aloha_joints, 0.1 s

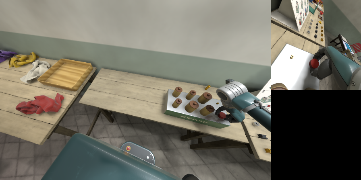R joints 62 64 -74 105 50 -111 134, 468 -386 98, 0 1 -100, -14 -99 -1, 34, tips 15 21 124, 24 70 125, 6 69 125, -10 43 56, -22 42 51. Torso joints 708. Base. Camera 120 21 618, 53 21 -82, 36 -93 0
[1.077, 1.124, -1.288, 1.825, 0.878, -1.930, 2.337, 0.35, 0.015, 0.021, 0.124, 0.024, 0.070, 0.125, 0.006, 0.069, 0.125, -0.010, 0.043, 0.056, -0.022, 0.042, 0.051, 0.708, 0.000, 0.000, 0.000]

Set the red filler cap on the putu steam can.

[1.077, 1.124, -1.288, 1.825, 0.879, -1.929, 2.337, 0.43, 0.015, 0.018, 0.124, 0.024, 0.076, 0.125, 0.006, 0.074, 0.125, -0.010, 0.042, 0.060, -0.021, 0.041, 0.054, 0.708, 0.000, 0.000, 0.000]
